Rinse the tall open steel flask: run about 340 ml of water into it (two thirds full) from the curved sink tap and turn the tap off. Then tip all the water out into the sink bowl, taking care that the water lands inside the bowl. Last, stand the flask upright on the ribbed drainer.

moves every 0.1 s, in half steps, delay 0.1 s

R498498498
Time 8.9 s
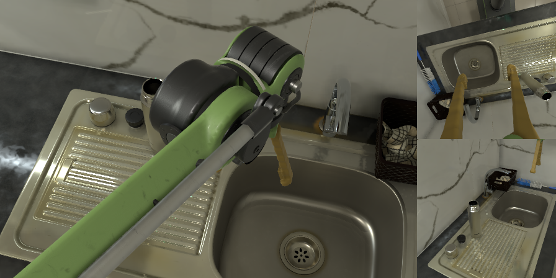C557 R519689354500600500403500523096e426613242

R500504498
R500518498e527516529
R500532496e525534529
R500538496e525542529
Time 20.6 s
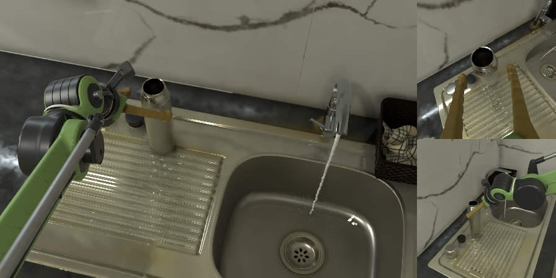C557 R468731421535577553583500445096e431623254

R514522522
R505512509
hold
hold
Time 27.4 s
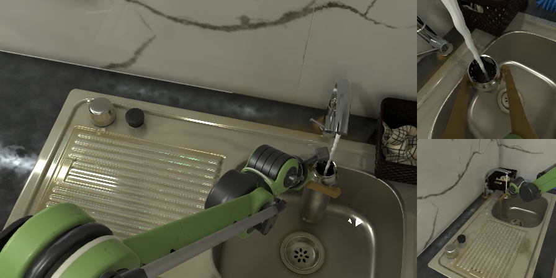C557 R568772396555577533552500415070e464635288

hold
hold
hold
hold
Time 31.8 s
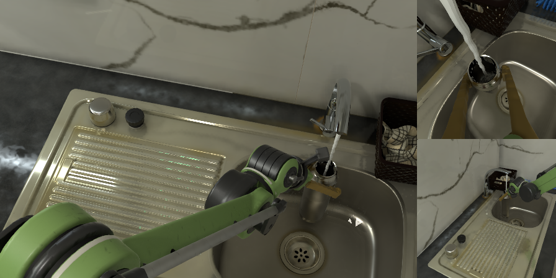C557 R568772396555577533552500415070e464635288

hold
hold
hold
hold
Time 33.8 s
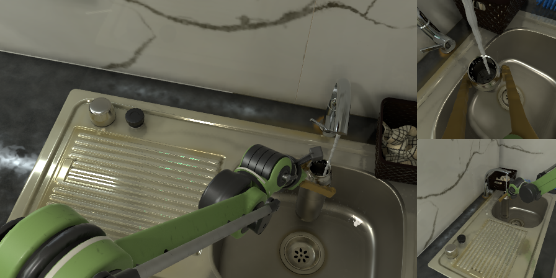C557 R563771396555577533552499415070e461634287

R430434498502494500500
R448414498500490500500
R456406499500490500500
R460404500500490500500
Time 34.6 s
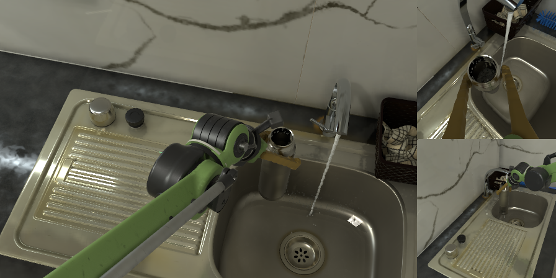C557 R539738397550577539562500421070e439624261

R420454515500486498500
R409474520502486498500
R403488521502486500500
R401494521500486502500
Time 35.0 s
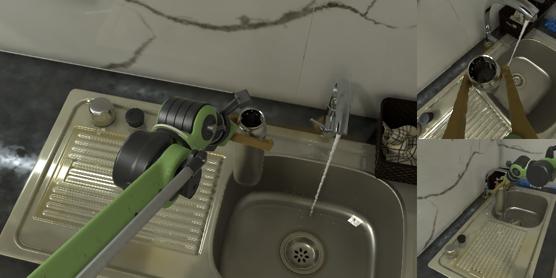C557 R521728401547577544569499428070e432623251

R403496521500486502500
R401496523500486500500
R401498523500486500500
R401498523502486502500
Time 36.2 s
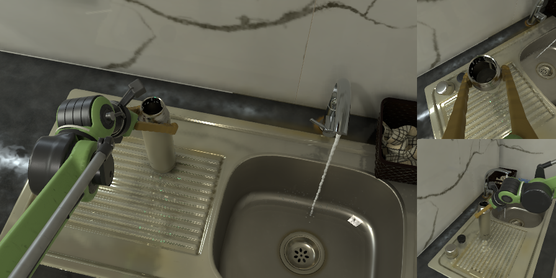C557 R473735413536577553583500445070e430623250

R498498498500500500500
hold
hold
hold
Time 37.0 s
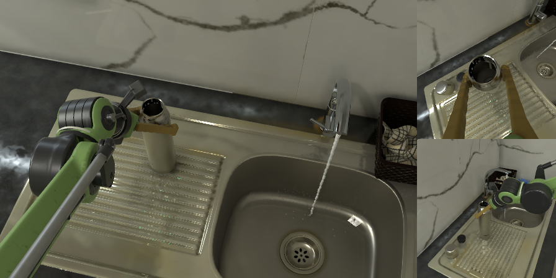C557 R473735413535577553583500445070e430623250

hold
hold
hold
hold
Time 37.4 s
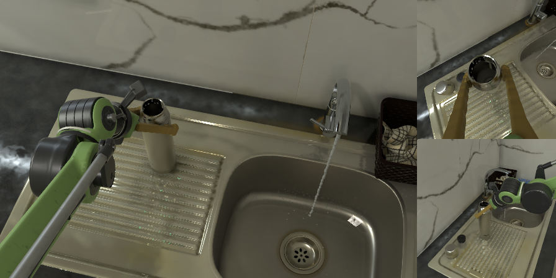C557 R473736413535577553583500445071e430623250

hold
hold
hold
hold
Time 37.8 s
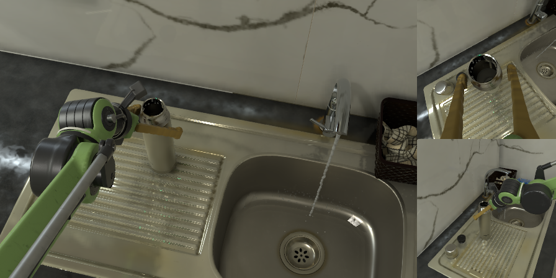C557 R473736413535577553583500445096e430623250

hold
hold
hold
hold
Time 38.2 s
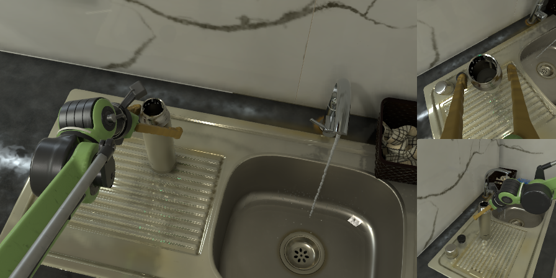C557 R473736413536577553583500445096e430623250

hold
hold
hold
hold
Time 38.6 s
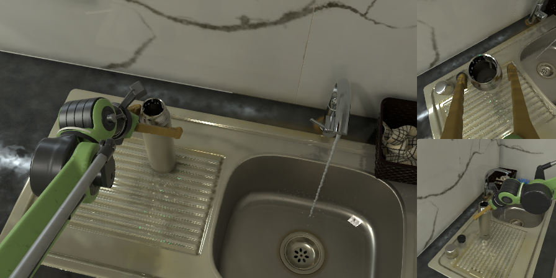C557 R473736413536577553583500445096e430623250

hold
hold
hold
R497474494
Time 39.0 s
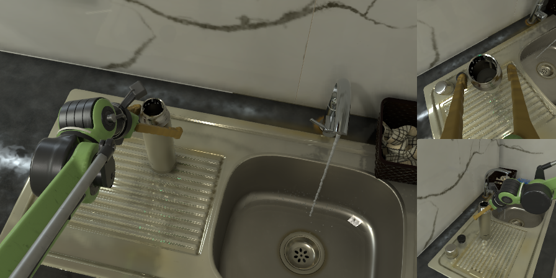C557 R473736413536577553583500445096e430623250

R493448487
R488422481
R492410481
R514414481504502496500
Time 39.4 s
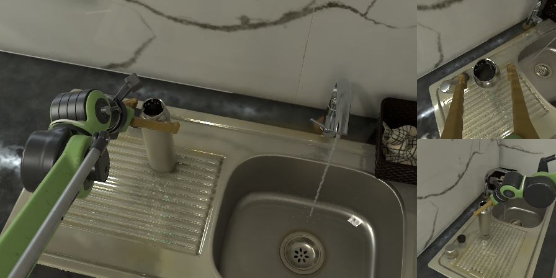C557 R471726411535577553583500445096e429623243

R542430487509504495500
R573462496511506493500
R596490505511508491500
R606508510511510489500
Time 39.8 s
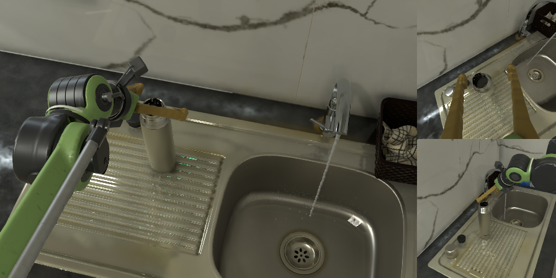C557 R480712409539574555582500443096e428623235

R606514510513508489500
R599526515513508489500
R590542522513508489500
R577556533511504489500
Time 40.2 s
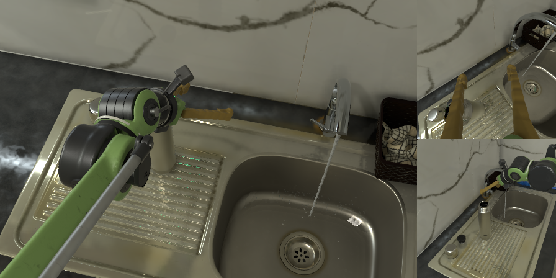C557 R503716412547566559578500438096e429623244

R568566536509502491500
R562572539509502491500
R558574541509502491500
R556574540509502493500
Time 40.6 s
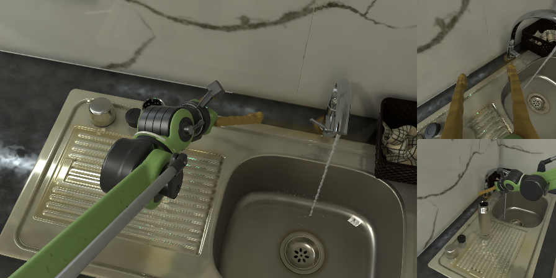C557 R519730420552557563577500436096e437624263

R556572540509502493500
R558572541509502493500
R556572540509502493500
R556568538507500493500
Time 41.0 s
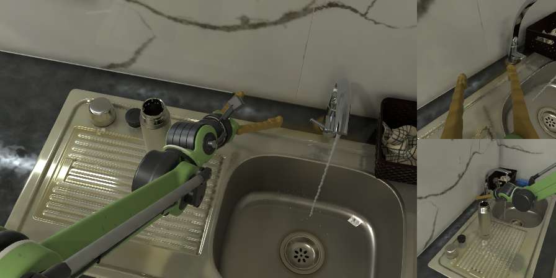C557 R531748430556549567576500435096e448630285

R556560538507500495500
R554542536
R551524530
R543496513500500500500
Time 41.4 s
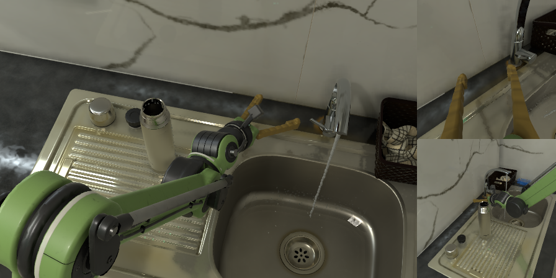C557 R544762439558543569576500435096e459640303

R536478498
R531468489
R531468491
R533472492
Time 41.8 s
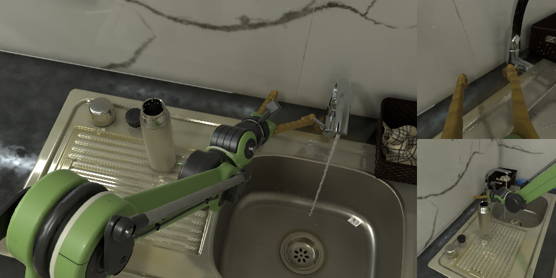C557 R553759440558543569576500435096e462641302

R536478488
R534486488
R529490489
R519492492
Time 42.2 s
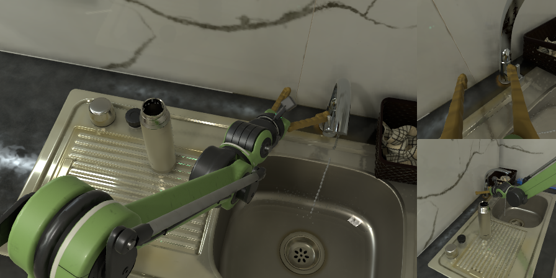C557 R560755439558543569576500435096e464640300

hold
hold
hold
hold
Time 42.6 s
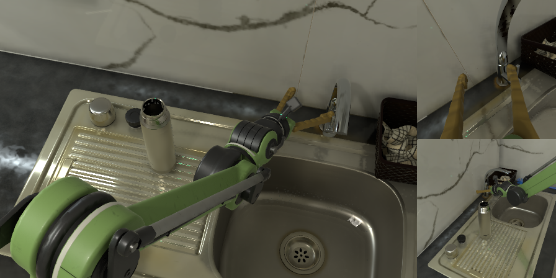C557 R562754438558543569576501435095e464640299

hold
R483490488
R460482475
R437474455500502496500
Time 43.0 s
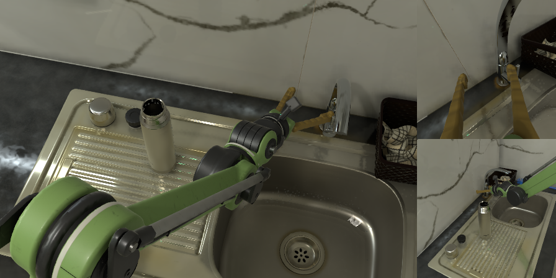C557 R561754438558543569576501435096e464639299

R423476447
R416476440502500498500
R417476436504500496500
R418478438
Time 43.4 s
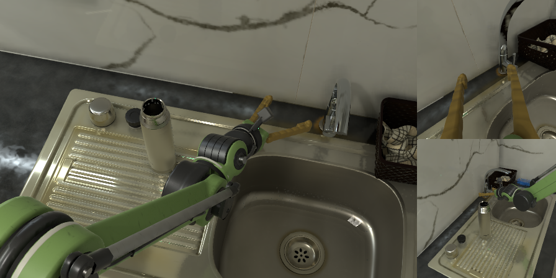C557 R545749427559541569576500435096e454632288

R419478437502500498500
R419476437504498498500
R419478437504498496500
R419478437
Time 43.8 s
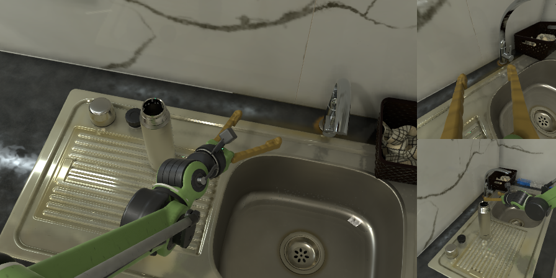C557 R526744413560538570576500435096e443626274

R417476436502500498500
R419476437504500498500
R418478438504500496500
R416478440
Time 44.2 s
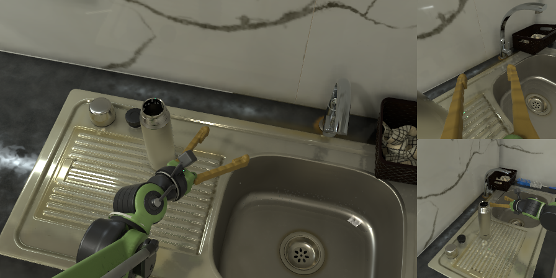C557 R508739399561535571576500435096e434623257

R414478444502500498500
R408476455504502496500
R404478475504504496500
R407480500504504496500
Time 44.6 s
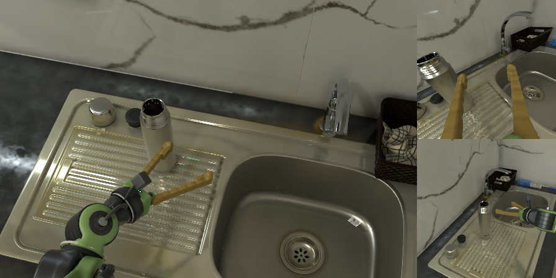C557 R488735387563532571575500434096e428623239

R411482520504506496500
R413484539504508496500
R416484547504508496500
R433490543504506496500
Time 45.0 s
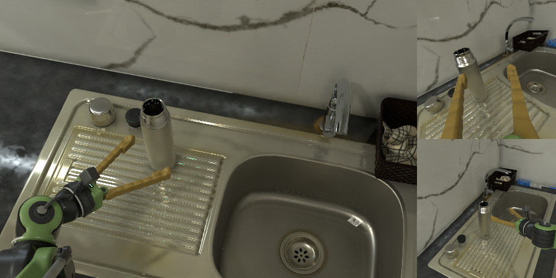C557 R468731391567527569571500430096e430623241

R454494529502504498500
R476496515
hold
R498498500
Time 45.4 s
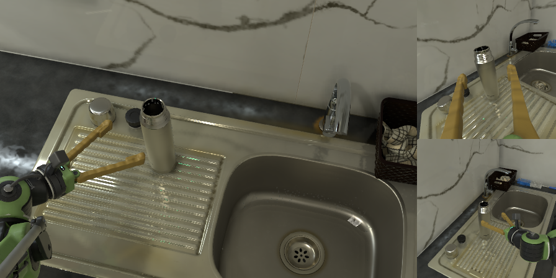C557 R457730397571525566569500427096e429623252

hold
hold
R509510507504500496500
R522524521509500491500
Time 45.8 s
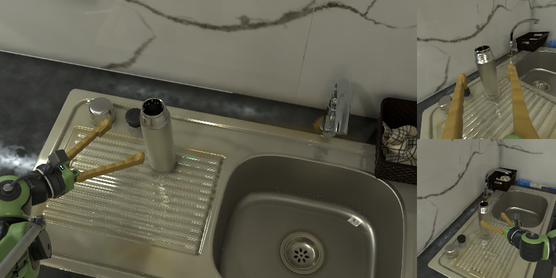C557 R457730398570525567569500427096e429623252

R532534534512500487500
R536538534512500487500
R536540534512500487500
R536538536512502487500
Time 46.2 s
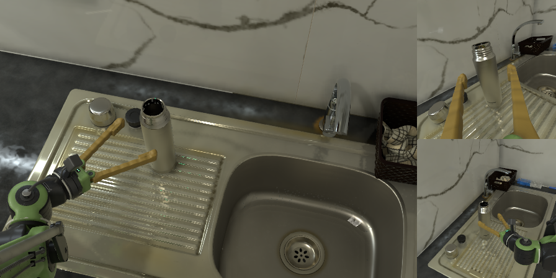C557 R464737404572513569569500428096e426626274

R536532534509502489500
R531524528507500493500
R520512516504500496500
R509504507502502498500
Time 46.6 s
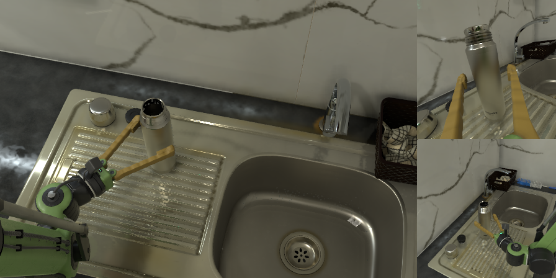C557 R472745412572501569569500428096e427633297

hold
hold
hold
hold
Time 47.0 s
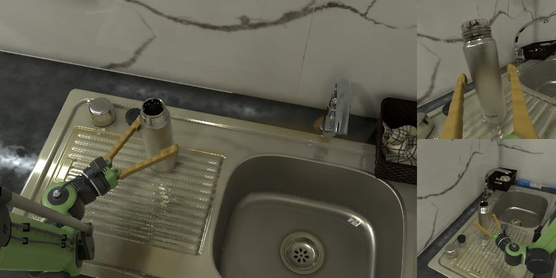C557 R473746413573500569569500427096e427635300

R498496498500500500460
R498498498500500500460
R498498498500500500460
hold
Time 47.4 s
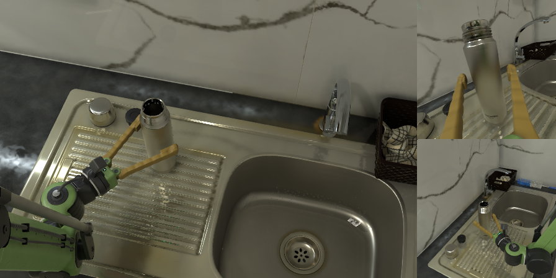C557 R473746413573500569569500427096e427635300

hold
hold
R500498498500500500460
R500498498500500500460
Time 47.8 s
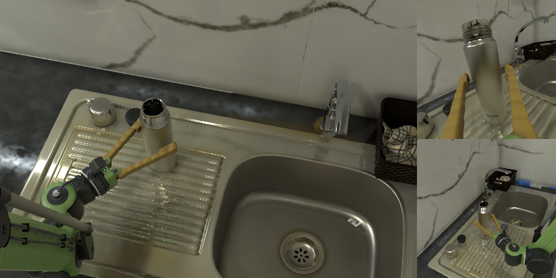C557 R473746413573500569569500427082e427635300

R500498498500500500462
hold
hold
hold
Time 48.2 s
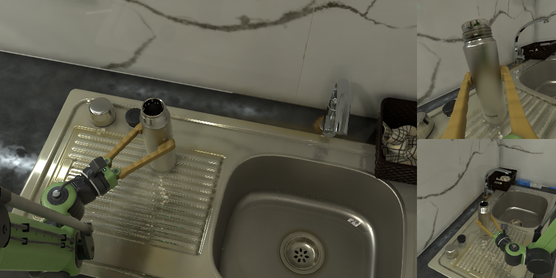C557 R473746413573500569569500427066e427635300

hold
hold
R508476497
R521456492504500502500
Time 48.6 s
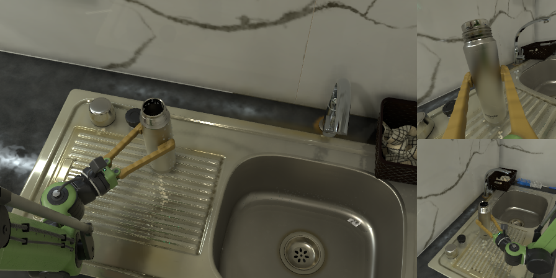C557 R473746413573501569569500427065e427635300

R549456479511500509500
R577468474518500516500
R594480470524500519500
R594488466526500521500
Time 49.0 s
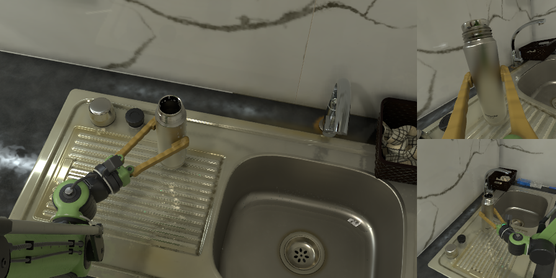C557 R484738410572501569568510428065e432630289

R594494466526500523500
R590496466525502525500
R584498469525502525500
R580498473525502525500
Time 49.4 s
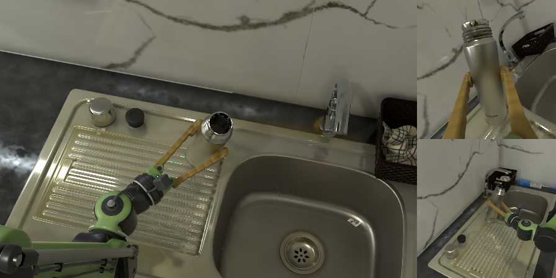C557 R505738403572500570565536433065e439629285

R579500475527502525500
R575502474527502525500
R567502475525502525500
R557502478525502525500
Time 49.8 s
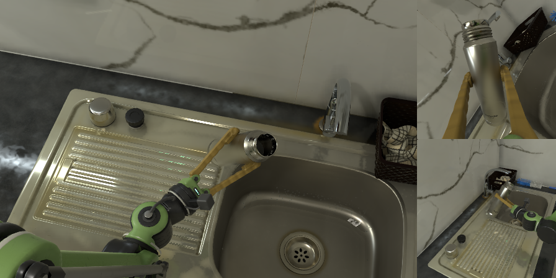C557 R523739398572500570555561443065e446630284

R538504484527502525500
R519506488528502523500
R507508489526502523500
R507508491525500525500
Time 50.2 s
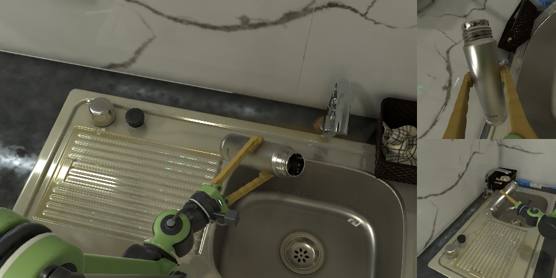C557 R532741395572500569542580457065e451631286

R507506493525500525500
R505504492526502523500
R501500494522502521500
R500496496518500518500
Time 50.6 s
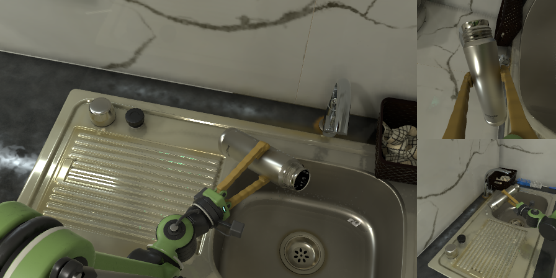C557 R533743393572500569525593473065e453632288

R500494496518500518500
R500496498518500516500
R498496498518500516500
R500496498518500516500
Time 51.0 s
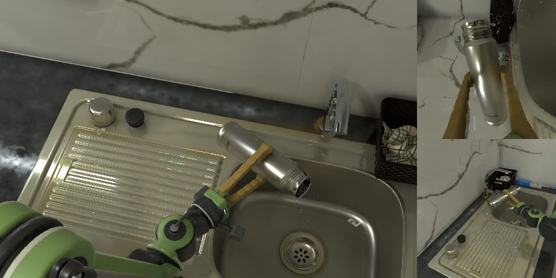C557 R533743393573501569512598486065e453632288

R500494498518500516500
R500496498518500516500
R500496496518500516500
R500496498518500516500
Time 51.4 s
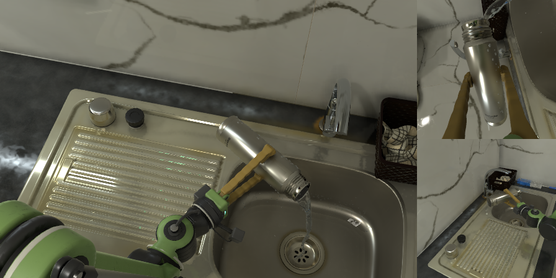C557 R533743393572500569500600500065e453632288

R500494498518500516500
R498494498518500516500
R498496498520500518500
R500496498522500521500
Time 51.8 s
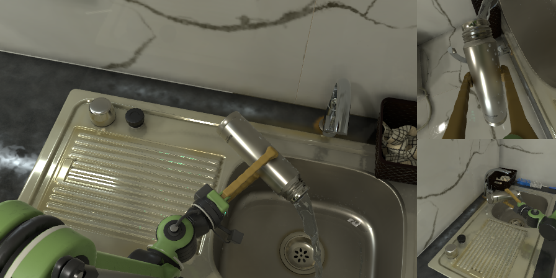C557 R533743393572500569487598514065e453632288

R502496498524500523500
R500496496526500523500
R498496498526500523500
R500496498526500523500
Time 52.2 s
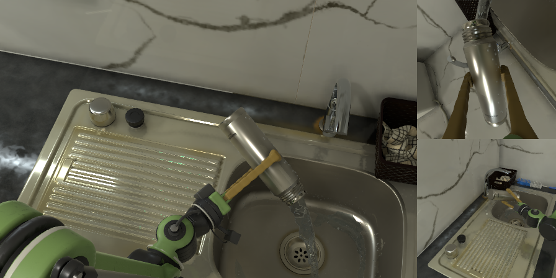C557 R533743393572500569470590531065e453632288

R500496498526500523500
R500498498524500523500
R498498498518500518500
R500496496513500512500
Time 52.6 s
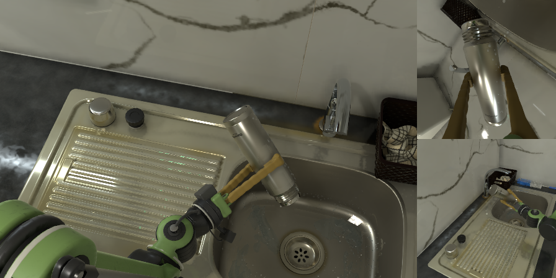C557 R533743393572500569455576547065e453632288

hold
R500496498
hold
hold
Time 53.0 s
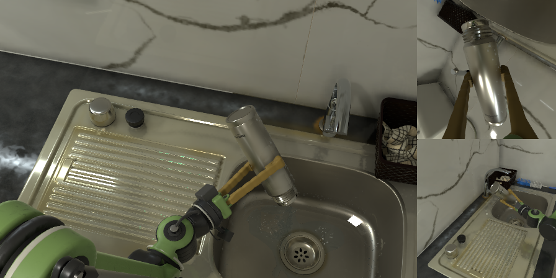C557 R533743393572500569451571551065e453632288

hold
hold
hold
hold
